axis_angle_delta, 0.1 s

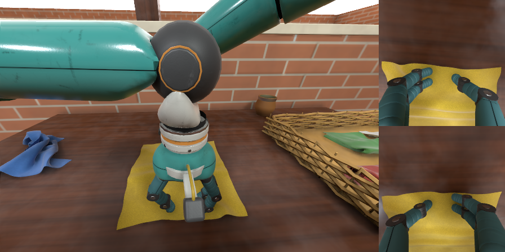R 536 32 17, 0 -1 -100, 10 -99 1, 37, tips 0 -27 145, 12 26 147, -12 26 147. L 337 8 17, 0 1 -100, -10 100 1, 36, tips 0 28 145, 12 -26 146, -12 -25 146. Base. Head 0 29. Camera 198 0 260, 88 0 -48, 0 -100 0

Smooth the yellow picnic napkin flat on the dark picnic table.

right position: 0.0 -0.1 -0.3; rotation: -0.98 0.16 0.09 0.2; gripper: 3.8; thumb: 0.0 -0.2 0.0; index: 0.0 0.0 0.0; middle: 0.0 0.0 0.0
left position: 0.0 0.1 -0.3; rotation: 0.94 0.25 0.21 0.2; gripper: 3.6; thumb: 0.0 0.0 0.0; index: 0.0 0.0 0.1; middle: 0.0 -0.2 0.1
base: 0.0 0.0 0.0
